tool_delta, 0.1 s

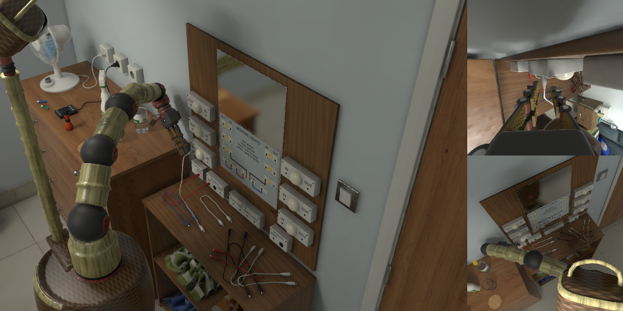R -220 1305 1774, 44 77 -47, 48 -64 -60, 24. Base. Camera 1513, 0 60 80, 100 0 0

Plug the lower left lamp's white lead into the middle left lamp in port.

R470515487504499510500 B500500500
